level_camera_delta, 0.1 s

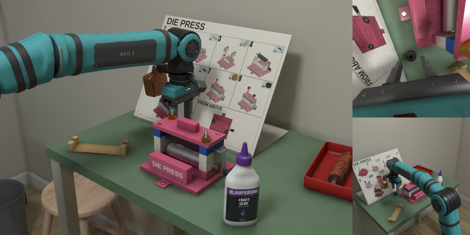R 11 515 1116, 0 100 0, -65 0 -76, 48. Camera 578, 0 41 91, 100 1 0

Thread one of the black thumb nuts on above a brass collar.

R500522501500500500500
